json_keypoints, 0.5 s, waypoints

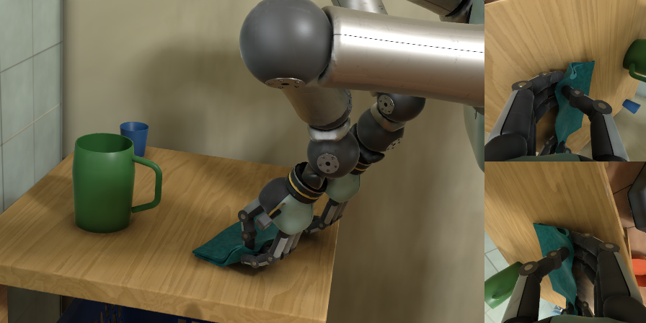R 370 -73 39, 48 -22 -85, -77 36 -53, 3, tips 0 -2 141, 23 14 146, 0 19 148, -23 15 147. L 437 81 40, 48 -20 -85, 78 -36 52, 4, tips 0 3 141, 23 -11 145, 0 -19 148, -23 -14 145. Camera 310 1175 615, 13 -92 -36, -98 -17 9
{"right": {"points": [312.0, -47.1, 141.5, 378.5, -77.2, 45.6, 360.7, -68.9, 33.4], "thumb": [0.0, -2.3, 140.6], "index": [23.0, 14.4, 146.2], "middle": [0.0, 18.5, 148.0], "ring": [-23.0, 15.3, 146.6]}, "left": {"points": [380.1, 105.7, 142.4, 446.6, 77.3, 46.0, 428.2, 85.7, 33.7], "thumb": [0.0, 2.8, 140.8], "index": [23.0, -11.4, 144.9], "middle": [0.0, -18.6, 147.6], "ring": [-23.0, -14.1, 145.2]}}

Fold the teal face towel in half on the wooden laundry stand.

{"right": {"points": [310.6, -47.1, 140.2, 387.4, -81.9, 51.3, 349.3, -64.2, 25.2], "thumb": [0.0, -31.1, 145.3], "index": [23.0, 21.0, 146.3], "middle": [0.0, 20.2, 145.9], "ring": [-23.0, 21.4, 146.7]}, "left": {"points": [379.4, 106.1, 141.0, 456.3, 72.6, 51.6, 417.3, 90.7, 25.4], "thumb": [0.0, 31.6, 145.6], "index": [23.0, -21.2, 146.6], "middle": [0.0, -20.9, 146.1], "ring": [-23.0, -23.3, 147.0]}}
